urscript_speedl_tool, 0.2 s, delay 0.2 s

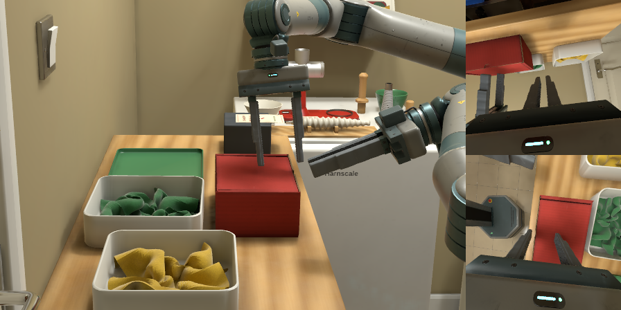R 93 432 1366, 11 96 -25, -99 11 -1, 61. L 143 395 1206, -93 38 -2, 2 0 -100, 14. Base. Camera 544, 0 30 95, 100 -1 0

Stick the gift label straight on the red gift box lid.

speedl(in_tool([-0.212, -0.041, -0.057, -0.55, -0.13, -0.08]), a=5) # right
rq_move(139) # right
speedl(in_tool([-0.045, -0.041, 0.048, 0.23, 0.26, 0.25]), a=5) # left
rq_move(255) # left
set_base([0.000, 0.000, 0.00])
